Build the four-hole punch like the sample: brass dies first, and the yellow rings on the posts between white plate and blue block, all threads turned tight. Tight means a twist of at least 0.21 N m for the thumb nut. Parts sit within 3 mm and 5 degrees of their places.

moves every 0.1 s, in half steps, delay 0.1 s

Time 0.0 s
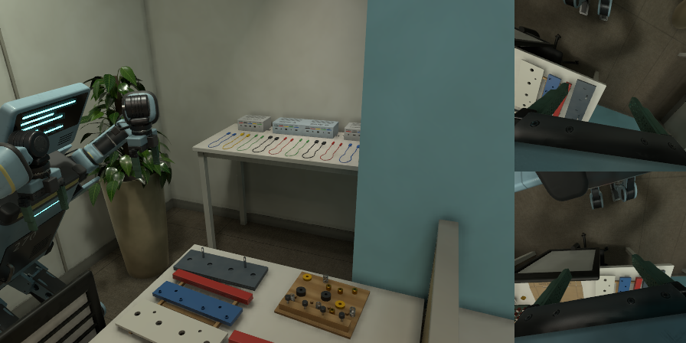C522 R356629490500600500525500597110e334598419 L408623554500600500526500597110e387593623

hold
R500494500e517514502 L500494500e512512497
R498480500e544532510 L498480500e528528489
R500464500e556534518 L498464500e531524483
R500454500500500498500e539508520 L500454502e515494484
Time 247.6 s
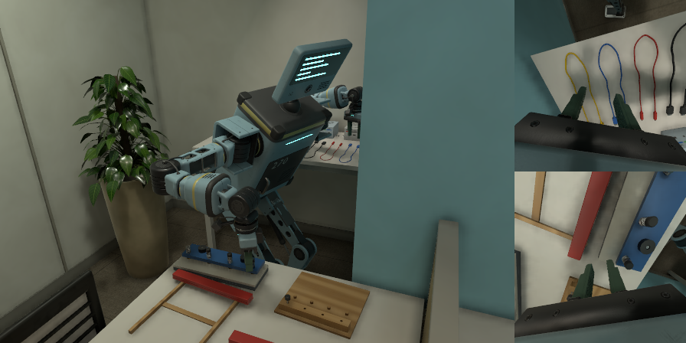C522 R494680492500600500487500599025e428621538 L623659731500600500440500580050e563622775

R579512432
R577514433
R575514435e592514462
R563514446
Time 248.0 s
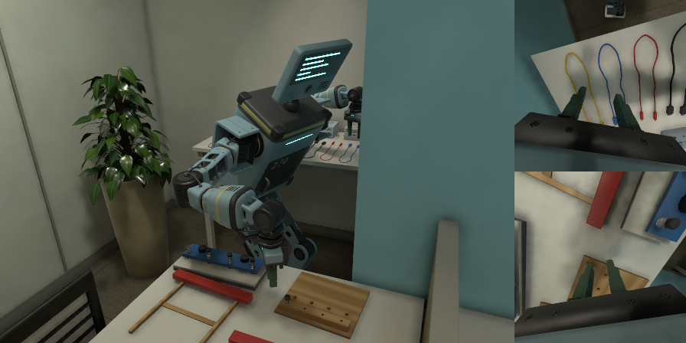C522 R511683478500600501487499599025e447627526 L623659731500600500440500580050e563622775

R542514461
R520512479
hold
R500500498
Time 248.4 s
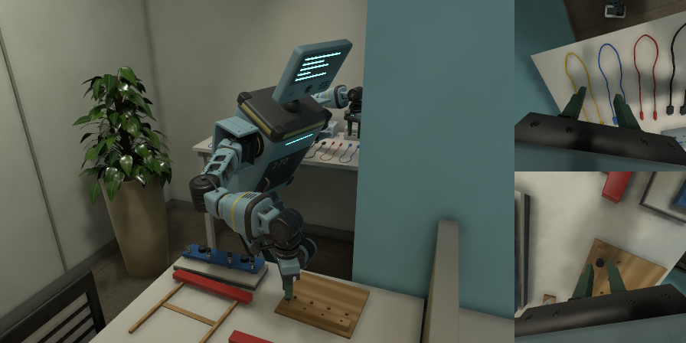C522 R519685471500600501487499599025e461629522 L624659731500600500440500580050e563622775

hold
R500500500
R500506500
R498514500
R498520500
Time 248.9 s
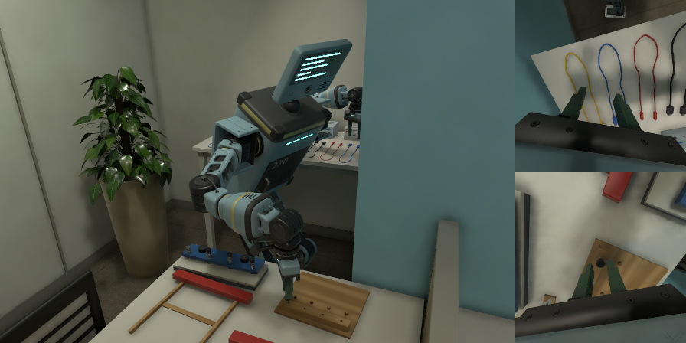C522 R519686470500600500487500599025e461629522 L623659731500600500440500580050e563622775

R498522500
R500514500
R500506500
hold
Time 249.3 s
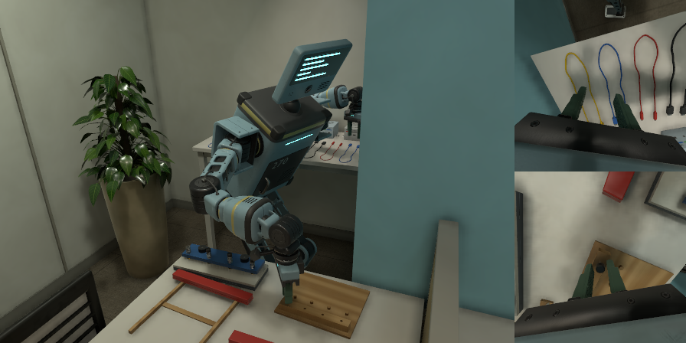C522 R519690471500600500487500599025e461630522 L623659731500600500440500580050e563622775

R500500500500500500482
hold
hold
hold
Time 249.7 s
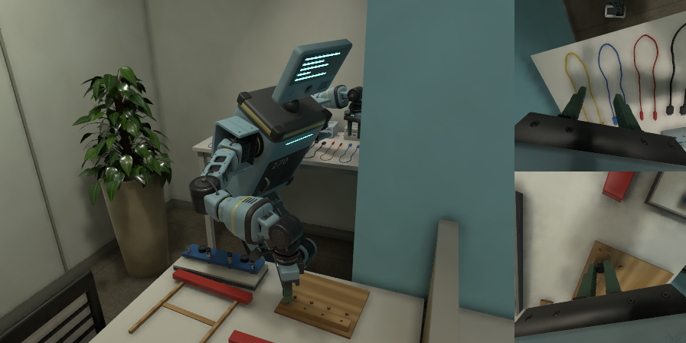C522 R519690471500600500487500599015e461630522 L623659731500600500440500580050e563622775

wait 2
R500470500
R495444503
R469448524
R441470547
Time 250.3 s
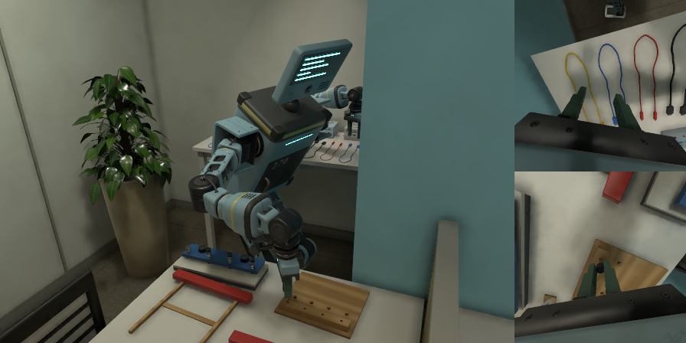C522 R518684471500600500487500599015e460629522 L624659731500600500440500580050e563622775

R425478557
R421478559
R422478561
R422478561
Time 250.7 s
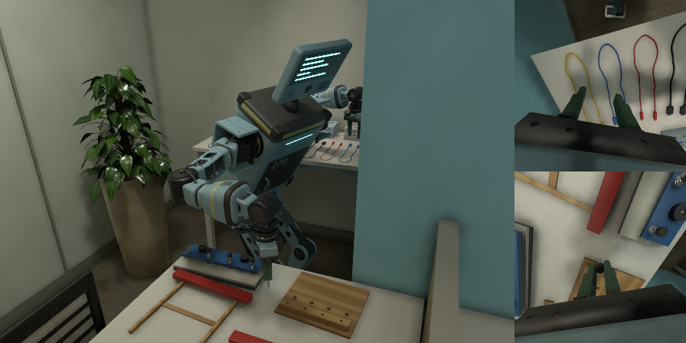C522 R503678482500600500487500599015e441625529 L623659731500600500440500580050e563622775

R422478561
R422478561
R422480561
R421480559e431482574
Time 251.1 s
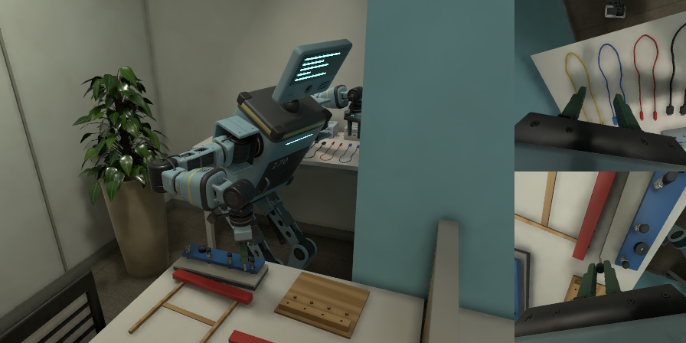C522 R486673495500600500487500599015e424619541 L623659731500600500440500580050e563622775

R420484562e437482581
R420492562e442480585
R420498562e447482590
R420498560e456484592
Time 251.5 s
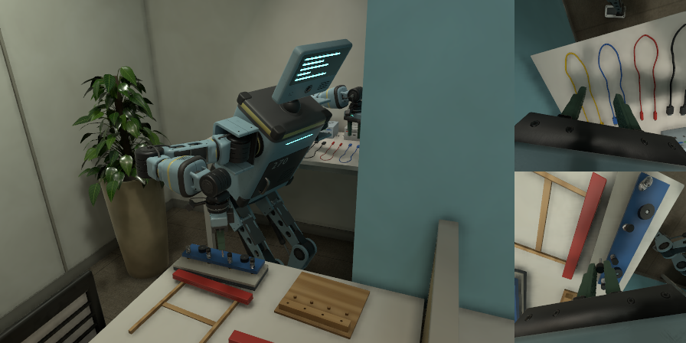C522 R469669509500600500487500599015e410614559 L623659731500600500440500580050e563622775

R420500562e460486600
R420500562e466490602
R421502559e475490602
R429506556e483492596
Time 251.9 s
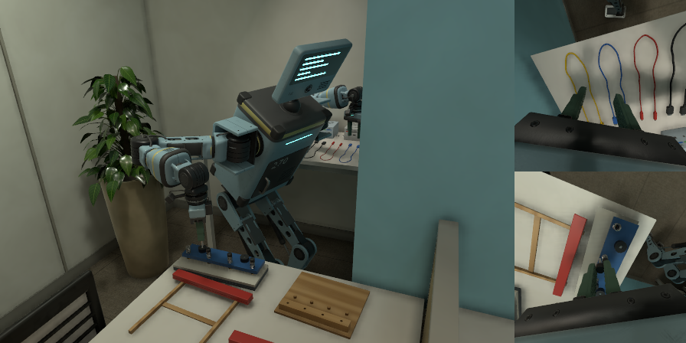C522 R451669523500600500487500599015e400611582 L623659731500600500440500580050e563622775

R450516540e491498568
R472522521
R487516507
hold
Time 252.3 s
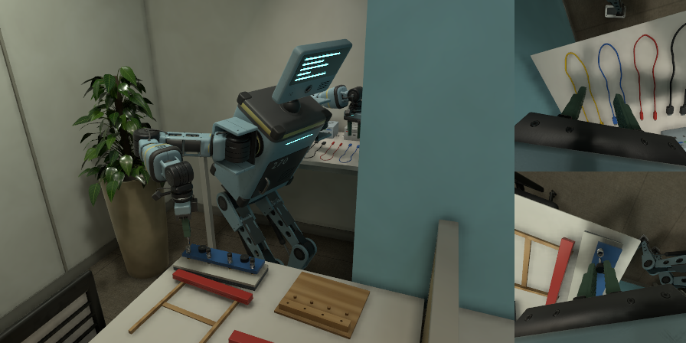C522 R440672532500600500487500599015e398610597 L623659731500600500440500580050e563622775

hold
hold
R500502500
R500508498
R500510498
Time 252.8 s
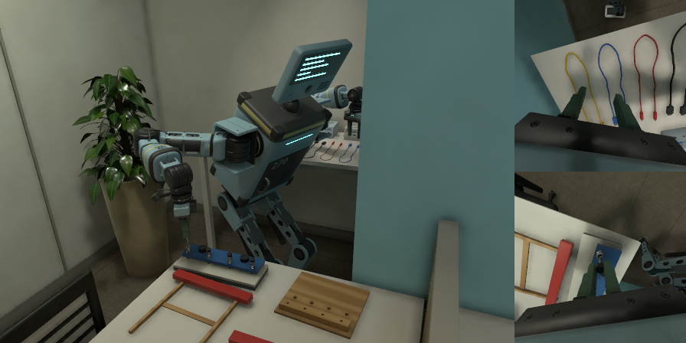C522 R439673532500600500487500599015e398610597 L623659731500600500440500580050e563622775

R500510500
R500510500
R500510500
R500510500
